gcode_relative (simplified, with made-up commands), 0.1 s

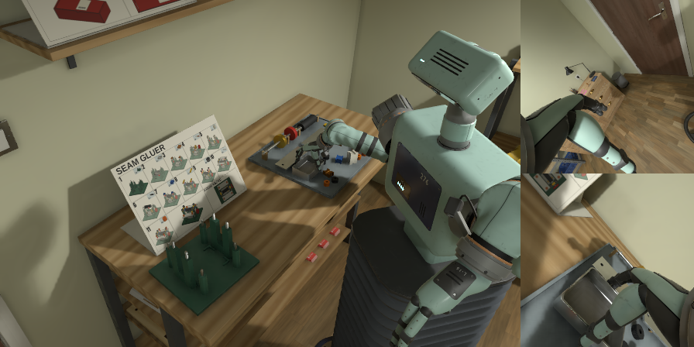R 134 -557 43, 0 0 -100, 64 -77 0, 81, tips 13 -10 103, 18 89 104, 3 90 105. L 316 391 476, 0 0 -100, -94 -34 0, 81, tips 13 10 103, 18 -89 104, 3 -90 105. Base. Camera 608 659 992, -18 -77 -61, -97 23 0

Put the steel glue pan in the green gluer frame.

T1 M100 (thumb) 0.1 2.0 1.0
T1 M100 (index) 0.0 -1.9 1.0
T1 M100 (middle) 0.0 -3.0 0.0
